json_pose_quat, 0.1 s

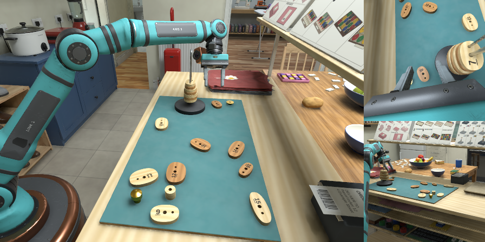R 900 281 120, -4 -55 -83, -100 7 0, 58. Camera 717 -580 461, 5 85 -52, 100 -5 0
{"arm": {"position": [0.900, 0.281, 0.120], "rotation": [0.212, 0.654, -0.699, 0.197], "gripper": 0.058}}

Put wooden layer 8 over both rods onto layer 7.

{"arm": {"position": [0.913, 0.293, 0.088], "rotation": [0.199, 0.738, -0.596, 0.244]}}
